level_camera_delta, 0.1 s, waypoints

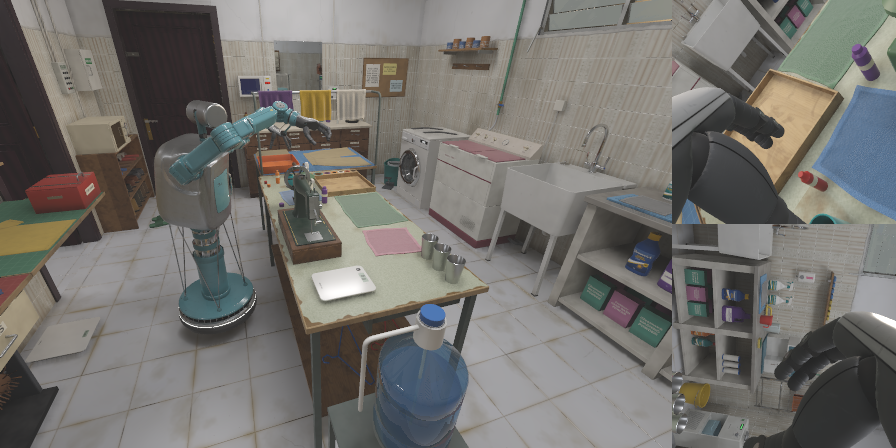R -62 304 1386, 51 59 -62, 84 -18 52, 55, tips 15 12 124, 21 81 125, 4 82 125. L -348 481 1973, 0 100 0, -100 0 2, 96, tips 15 12 123, 21 -106 124, 4 -106 125. Base. Camera 1576, 0 46 89, 100 -1 0

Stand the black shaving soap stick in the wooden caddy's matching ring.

R492519495512510512501t499499500m500500500 L500500500500500500500
